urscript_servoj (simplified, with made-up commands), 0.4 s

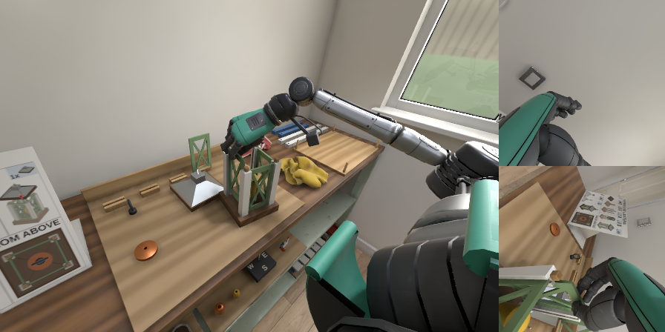R joints 128 98 -111 112 114 -62 -80, 458 -379 223, 52 -10 -85, 18 98 -1, 5, tips 17 41 123, 22 61 124, 3 60 123, -10 40 66, -22 39 60. L joints 35 46 26 113 96 -66 69, 464 295 500, 22 -97 2, -97 -22 -9, 96, tips 15 12 123, 21 -106 124, 4 -106 125, -13 -107 122, -28 -104 102. Torso joints 265. Base. Head -44 30. Camera 110 -63 498, 57 -60 -56, -69 -72 7
right: servoj([2.2424, 1.7139, -1.9371, 1.9507, 1.9969, -1.0737, -1.3975])
right: rq_move(241)
right: set_thumb([0.017, 0.041, 0.123])
right: set_index([0.022, 0.061, 0.124])
right: set_middle([0.003, 0.060, 0.123])
right: set_ring([-0.010, 0.040, 0.066])
right: set_little([-0.022, 0.039, 0.060])
left: servoj([0.6039, 0.8086, 0.4514, 1.9767, 1.6783, -1.1463, 1.1958])
left: rq_move(0)
left: set_thumb([0.015, 0.012, 0.123])
left: set_index([0.021, -0.106, 0.124])
left: set_middle([0.004, -0.106, 0.125])
left: set_ring([-0.013, -0.107, 0.122])
left: set_little([-0.028, -0.104, 0.102])
set_torso([0.265])
set_base([0.000, 0.000, 0.0000])
set_head([-0.7645, 0.5184])

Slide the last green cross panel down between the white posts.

right: servoj([2.3064, 1.3452, -1.9773, 1.7239, 1.7753, -1.1557, -0.8406])
right: rq_move(201)
right: set_thumb([0.015, 0.029, 0.124])
right: set_index([0.023, 0.065, 0.125])
right: set_middle([0.005, 0.065, 0.125])
right: set_little([-0.021, 0.039, 0.060])
left: servoj([0.6023, 0.8082, 0.4536, 1.9777, 1.6787, -1.1470, 1.1953])
set_base([0.000, 0.000, 0.0002])
set_head([-0.7619, 0.5191])
